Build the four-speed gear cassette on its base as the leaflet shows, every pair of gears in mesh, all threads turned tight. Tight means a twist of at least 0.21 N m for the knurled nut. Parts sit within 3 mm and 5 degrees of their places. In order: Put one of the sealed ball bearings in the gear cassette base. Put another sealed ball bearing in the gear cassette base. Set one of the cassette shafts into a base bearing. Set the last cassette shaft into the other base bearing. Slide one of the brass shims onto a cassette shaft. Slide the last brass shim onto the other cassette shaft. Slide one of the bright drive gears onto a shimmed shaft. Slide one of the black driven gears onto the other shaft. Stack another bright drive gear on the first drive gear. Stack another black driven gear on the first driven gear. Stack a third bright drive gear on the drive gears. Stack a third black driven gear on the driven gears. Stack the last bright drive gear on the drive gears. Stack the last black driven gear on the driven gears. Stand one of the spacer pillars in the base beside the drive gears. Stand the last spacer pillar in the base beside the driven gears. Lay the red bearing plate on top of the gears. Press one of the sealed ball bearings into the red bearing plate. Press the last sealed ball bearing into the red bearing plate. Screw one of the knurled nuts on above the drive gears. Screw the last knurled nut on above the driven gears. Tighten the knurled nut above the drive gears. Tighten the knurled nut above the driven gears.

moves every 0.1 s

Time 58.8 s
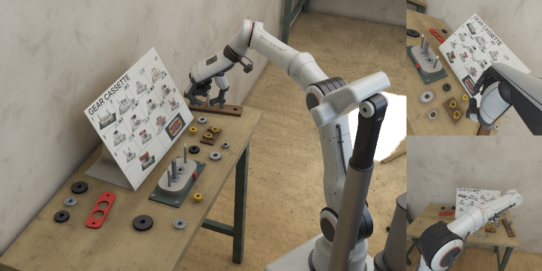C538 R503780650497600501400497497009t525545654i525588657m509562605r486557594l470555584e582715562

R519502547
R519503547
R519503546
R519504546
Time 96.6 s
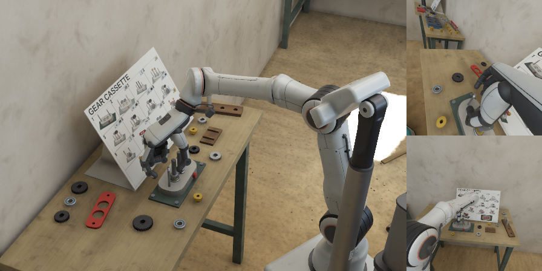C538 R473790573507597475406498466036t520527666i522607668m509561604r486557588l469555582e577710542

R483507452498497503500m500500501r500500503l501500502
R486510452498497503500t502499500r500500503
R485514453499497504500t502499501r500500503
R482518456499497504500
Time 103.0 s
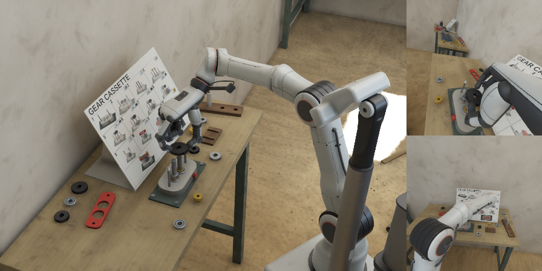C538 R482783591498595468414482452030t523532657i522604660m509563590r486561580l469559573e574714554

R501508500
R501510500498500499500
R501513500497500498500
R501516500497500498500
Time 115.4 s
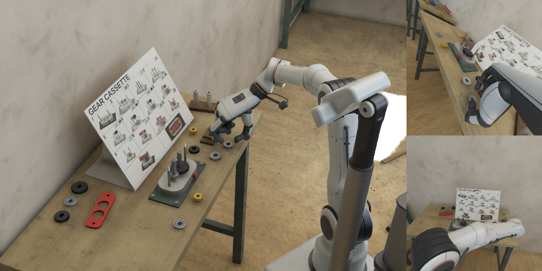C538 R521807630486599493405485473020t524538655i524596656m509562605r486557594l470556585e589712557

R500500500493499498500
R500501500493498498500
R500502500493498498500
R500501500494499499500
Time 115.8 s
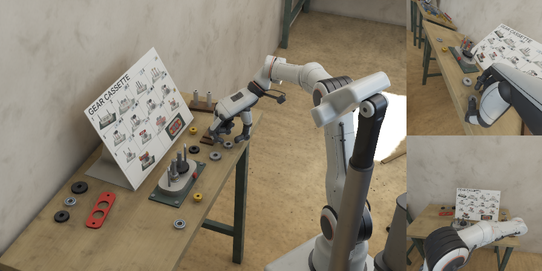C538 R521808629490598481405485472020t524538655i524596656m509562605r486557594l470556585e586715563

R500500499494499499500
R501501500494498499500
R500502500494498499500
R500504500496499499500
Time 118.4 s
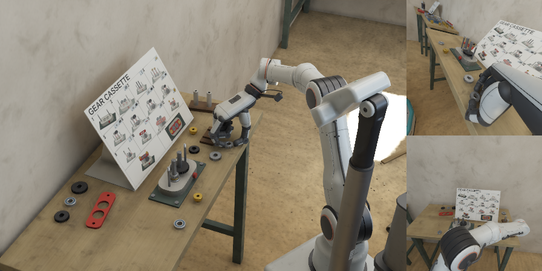C538 R522812630493595471406484471014t525541654i524591657m509562605r486557594l470556585e584720572

Rt500510496i502489495m500499495r500500496l501500496
Rt501515494i503485493r500500496
Rm500500495r500500496l501501496
Rt501516494i503484493m500500495r500500496l501501496
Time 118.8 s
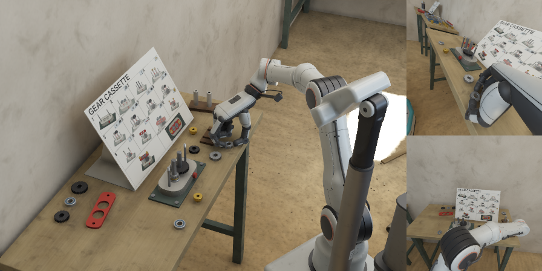C538 R522813630493595471406484471013t525542654i525590656m509561600r486557590l470556581e584720572

R501500499m500500496r500500496
R501499499m500500496r499501496l500501497
R501498499m500500496r499501496l500501497
R500495499t501515495i502485494m500500496r500501496l500501497
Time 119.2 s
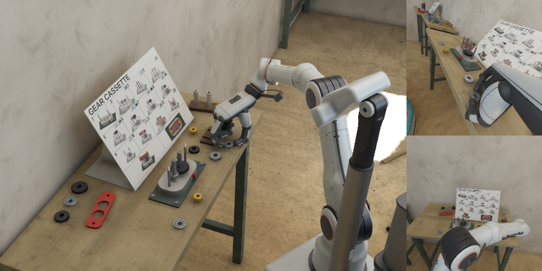C538 R522812630493595470406484471013t525542654i525590656m509561594r486557584l470557576e584720572

R500492499t500510496i501490496m500501496r500501496l500501497
R500488499t500507497i501493497l500501497
R499485497m500502498r499502498
R494476491m500502499r499502499l500501499
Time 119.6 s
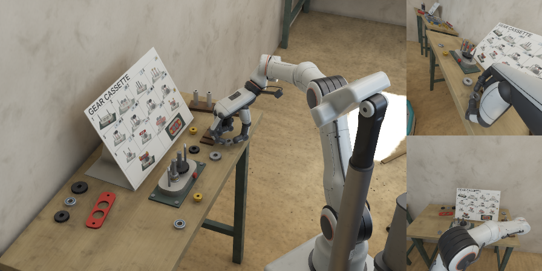C538 R521808630493595470406484471013t525542654i525590657m509563590r486559580l469559572e584719570

R487469484i501492496r499502500
R479467476t500509497i501490496r500502500
R474470470t500511496i502489495
R470472466t500513495i502487494
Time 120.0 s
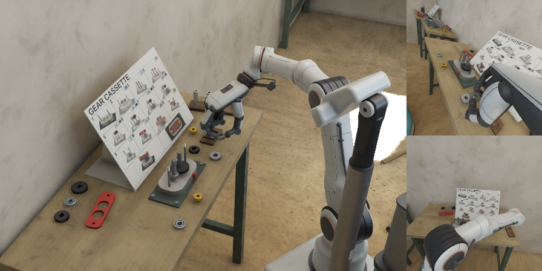C538 R513795620493595471406484471014t525542654i525590657m509564589r486561579l469560572e584714561

R469476464t501515494i503485493
R469479463t501516493i503484492
R469481462
R468483463499500501500
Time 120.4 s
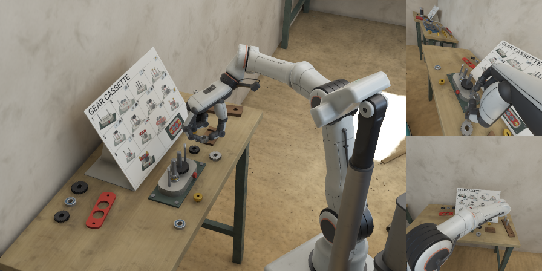C538 R498786605494595471406485471014t525542654i525590657m509564589r486561579l469560572e583710551

R467485462
R468487462
R469490463
R473494468
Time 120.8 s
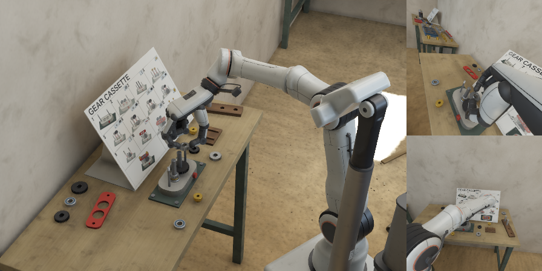C538 R484780588494595470406485470014t525542654i525590657m509564589r486561579l469560572e583709544

R479499476
R488504485
R496508494
hold
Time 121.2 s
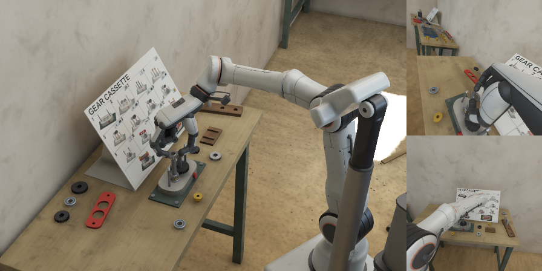C538 R477782581494595471406485470014t525542654i525590657m509564589r486561579l469560572e582709542

Rt500512495i502487494m500500499r499501499
R502499501t499507497i501492496
Ri501493497
hold
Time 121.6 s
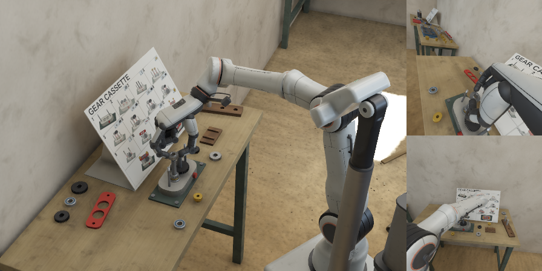C538 R477782581493595470406484471014t524542654i525590657m509564588r485562579l469560572e582708542

hold
hold
R501500500500498500500
R501500500500495501500
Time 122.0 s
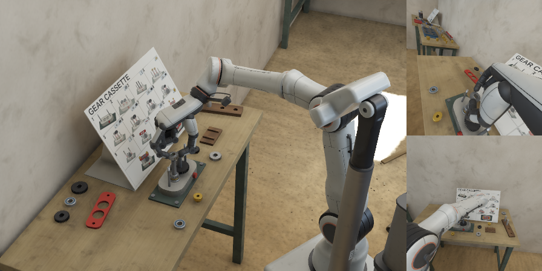C538 R477783581494595470406484468014t524542654i524590657m509564588r485562579l469560572e582709542

R501501500500492502500
R502502499500489502500i502491496m500500501
R502502499500489502500
R501502500500492501500t501509496i502490495
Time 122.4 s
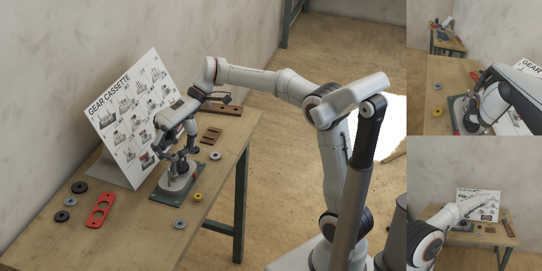C538 R478784581495595470413481455014t524542654i525590657m509564589r485562579l469560572e578710546

R501503500500495501500t501511496i502488495
R501505499t501510496i502489495
R501509499498499499500t500507498i501493497m500500499
R501513500497500498500
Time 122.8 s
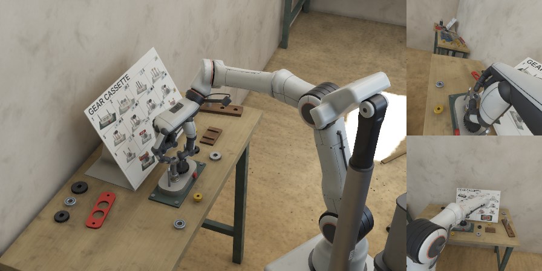C538 R478787581497595468414481452014t524542654i525590657m509564588r485562579l469560572e576711549

R501515501495500497500
R501516501494500497500
R501519501497500498500
R502521500499500499500
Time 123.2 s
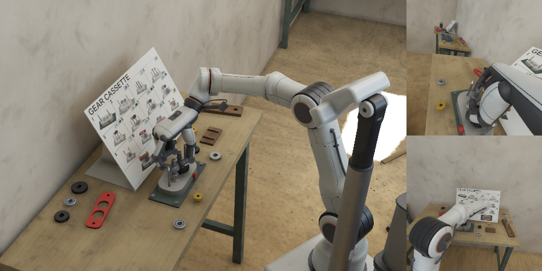C538 R478795581500593462414481453014t524542654i525590657m509564588r485562579l469560572e572714553

R502515500
R501508500
R501502500i501492496m500500501
hold
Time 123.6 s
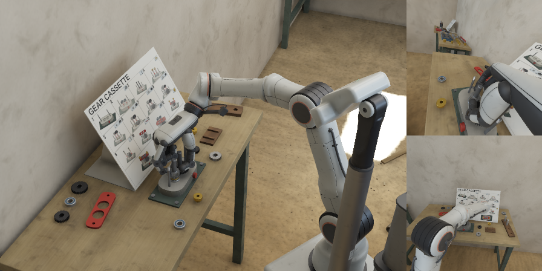C538 R478799581500593462414481453014t524542654i525590657m509564589r485562579l469560572e571715554

Rt501508497i502491496
Rt501510496i502489495
Rt501512495i502488494
Rt501514495i502486493
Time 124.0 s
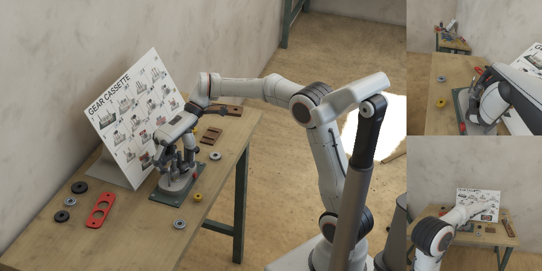C538 R478799581500593462414481453014t525542654i525590657m509564589r485562579l469560572e571714554

Rt501515494i503484492
Rt501516494
hold
hold
Rt500508497i501491496
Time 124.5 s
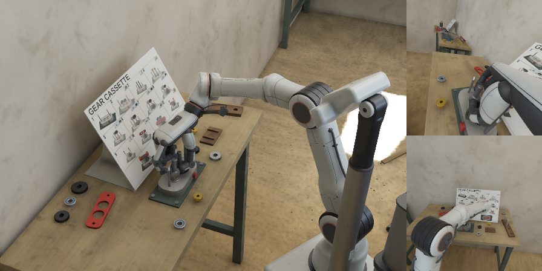C538 R478799581500593462414481453014t525542654i525590657m509564589r485562579l469560572e571714554

Rt500499500i500499500
R501499500i500501500
R501497500t500498500i500502500
R502492499t500497500i500503500
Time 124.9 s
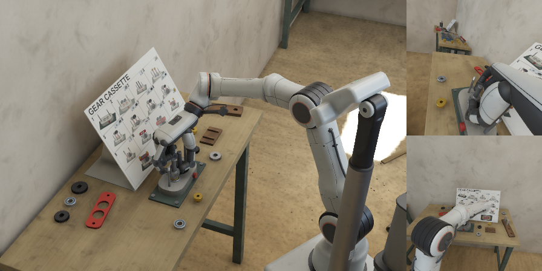C538 R478798581500593463414482453016t525541654i525591657m509564589r485562579l469560572e571714554

R502486499t500497500i500503500
R501481499t499492500i499508500m500499506r500498505l501498505
R500479496t496490506i498511505m500499508l500499505
R497483485501501500500t497493505m500500508r500497509l501497508
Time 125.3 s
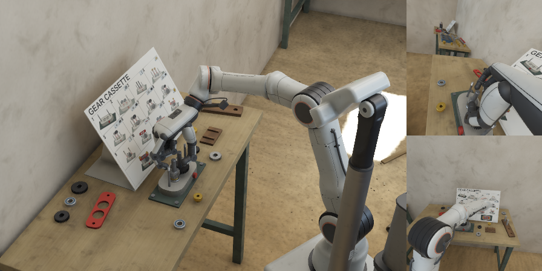C538 R478791581500593463414481453028t523532656i523600659m509563595r485560583l469558576e573713552

R494488472503501501500m500500508r500499506l500499505
R488491460507503502500t500499502i499501501m500499507r500501505l501500502
R480492455510505503500m500499506r500500503l501500502
R470494460512506504500r500500503l501500502
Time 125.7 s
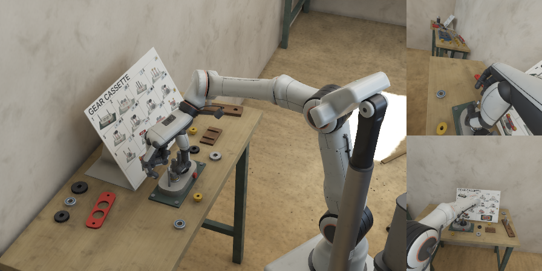C538 R473788568498595470412484455033t522529660i522605662m509562603r486559590l469557580e579709541

R460496473512507504500r500499502l500500502
R454500490512507505500r500499502l500499502
R452503505512506505500
R451505512512506505500r500499501l501499501
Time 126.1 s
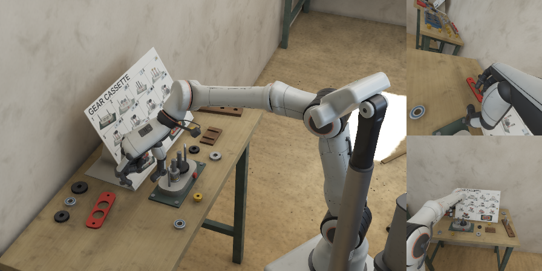C538 R452788561492599490409488461033t522529661i522605662m509562605r486558593l469556584e575709538

R452507515512507505500l501500501
R452509514513507506500l501500501
R451511512513506506500
R451513509513506506500
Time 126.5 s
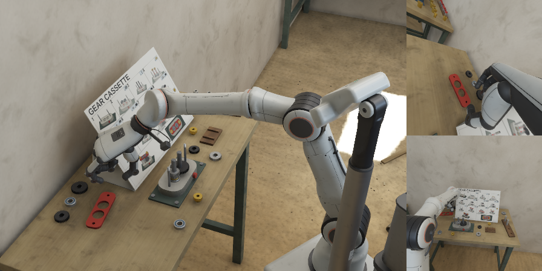C538 R430792568487599509406490468033t522529661i522605662m509562605r486557594l470556585e563714540

R452515509513506506500
R453518512514506505500
R458520518513506505500
R467521523512506505500
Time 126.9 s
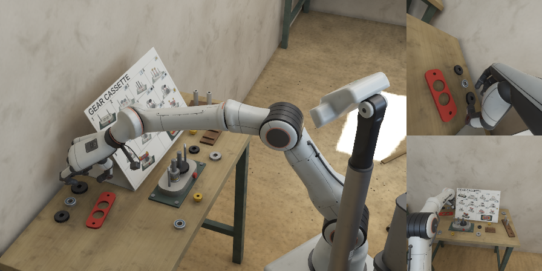C538 R409800574484595528404491474033t522529661i522605662m509562605r486557594l470556585e548722540

R478520525511505505500
R489517516507503504500
R497513507504501503500
R500507503
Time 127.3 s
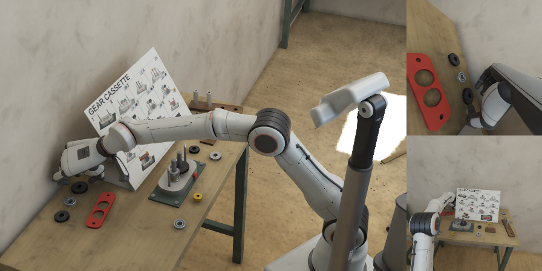C538 R403808582482591538403490478033t522529661i522605662m509562605r486557594l470556585e543727541

R501502501
hold
hold
hold
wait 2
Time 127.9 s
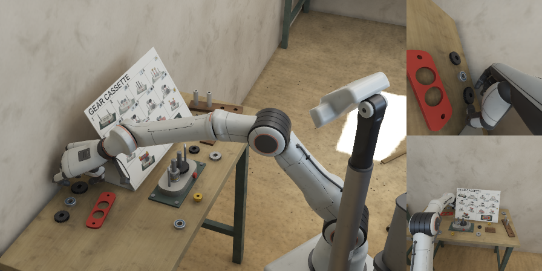C538 R403808582481590539403489478033t522529661i522605662m509562605r486557594l470556585e543727541

R501501500
R501504500
R501506499
R501505499
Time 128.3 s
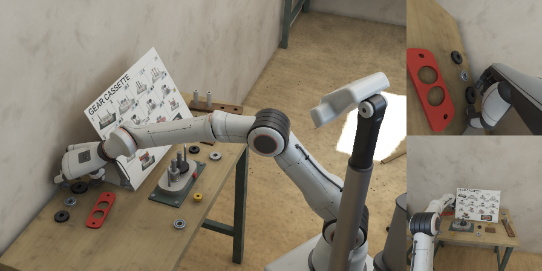C538 R402810582481590539403489478033t521529661i522605662m509562605r486557594l470556585e542727541

R501503499
Rt501500500
hold
Rt502500500
Rt503502496i501497495
R501504500t503504494i502495494
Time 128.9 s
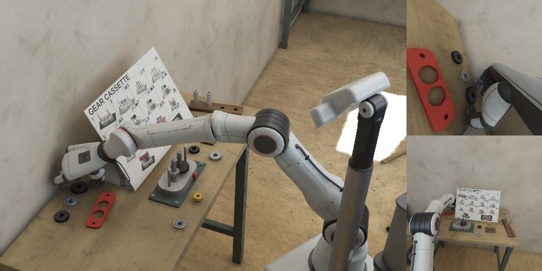C538 R402811582481590539403490478032t521530659i522603661m509562605r486557594l470556585e542727541

R501505500t502504496i501495496
R501503500i501496499
Rt500500503i500498499
Rt499501503i500498499m500500498r500500498l500500498
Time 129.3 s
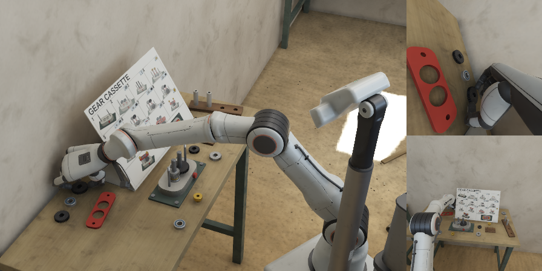C538 R402812582481590539403489478027t523533655i523599657m509562605r486557594l470556585e542727541

Rt501503499i501496499m500500496r500501497l500500497
Rt501504498m500500496r500501496l501500497
Ri501495499m500500497r500501497l501501497
Rt502506498i501493498m500500497r500500497
